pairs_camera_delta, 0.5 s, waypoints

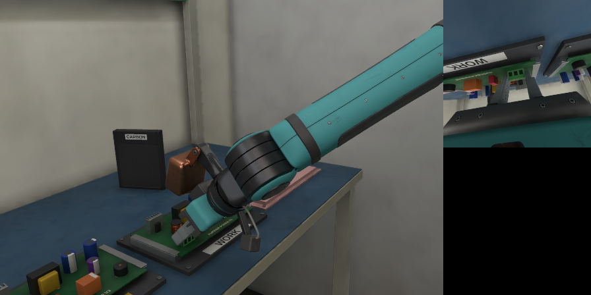R -63 156 712, -54 57 62, -60 25 -76, 32. Camera 391, -4 -96 -28

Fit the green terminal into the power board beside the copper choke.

position x=+0 y=+1 z=+0 rotation rx=+0.2 ry=-0.1 rz=+0.1 grip=+24
